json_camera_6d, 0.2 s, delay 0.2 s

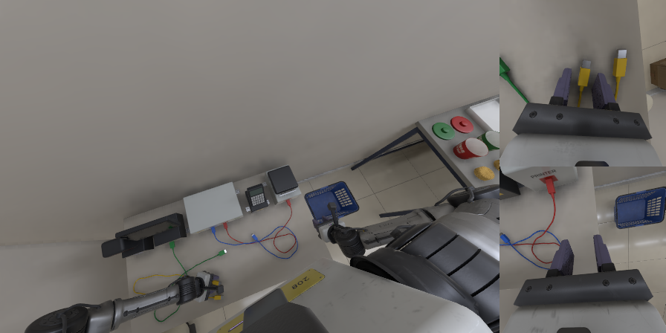R 308 244 726, -14 -5 99, 95 -30 12, 36. L -168 534 766, 41 40 82, -18 91 -36, 37. Camera 926, 0 -36 -93
{"right": {"position": [0.308, 0.244, 0.726], "rotation": [-0.296, -0.951, -0.086, 0.945, -0.304, 0.119], "gripper": 0.036}, "left": {"position": [-0.168, 0.534, 0.766], "rotation": [0.893, 0.001, -0.450, -0.183, 0.915, -0.361], "gripper": 0.037}}

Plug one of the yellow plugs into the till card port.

{"right": {"position": [0.308, 0.244, 0.726], "rotation": [-0.296, -0.951, -0.086, 0.945, -0.304, 0.119], "gripper": 0.036}, "left": {"position": [-0.168, 0.535, 0.766], "rotation": [0.893, 0.002, -0.449, -0.183, 0.915, -0.360], "gripper": 0.000}}
